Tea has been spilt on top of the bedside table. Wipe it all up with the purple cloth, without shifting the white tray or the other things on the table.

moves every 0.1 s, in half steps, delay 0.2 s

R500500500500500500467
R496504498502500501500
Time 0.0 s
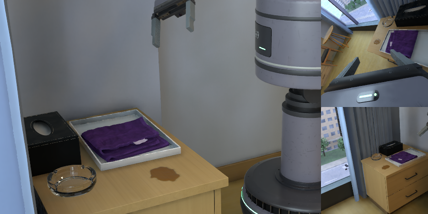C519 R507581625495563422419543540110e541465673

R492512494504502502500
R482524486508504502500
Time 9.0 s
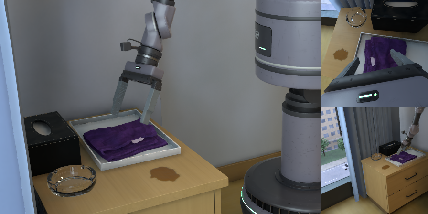C519 R473630594465586464429501570110e530499631

R494550508
R499542502
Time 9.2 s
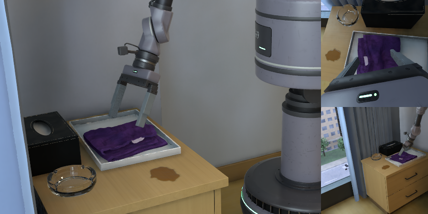C519 R471636599464587465431501573110e528503634

R500534500
R498528499499502502500
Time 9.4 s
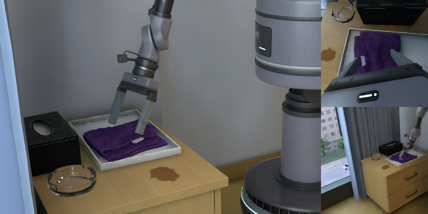C519 R470641599464587466432500573110e527508634

R498524499
R501520498500500500500
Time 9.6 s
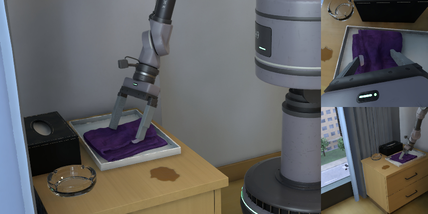C519 R470644599464587466432500573110e527512634

R500510500
R500508500
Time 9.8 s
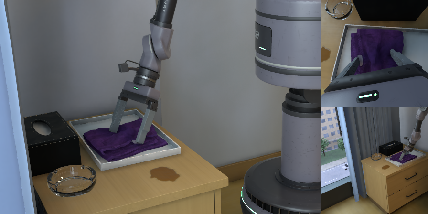C519 R470647599463587466432500574110e527515634

hold
hold
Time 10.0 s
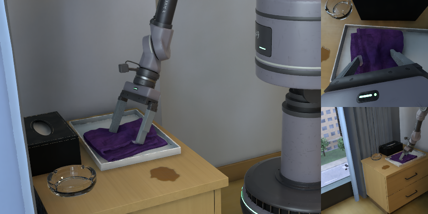C519 R470647599463587466432500573110e527515634

R501508498500500500490
R501508498500498500490
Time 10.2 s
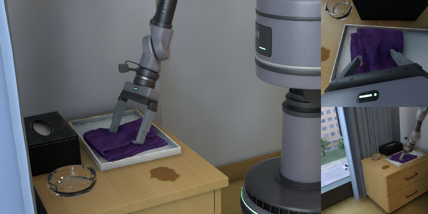C519 R470647599463586466432500573110e527515634

R501508498501498498490
hold
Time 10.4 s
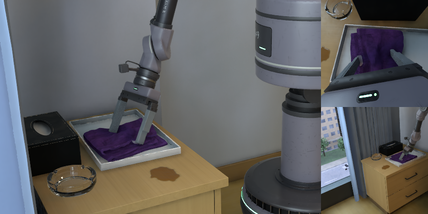C519 R470647599463586466432500573110e527515634

R500508500500498500490
R502508501500498500490
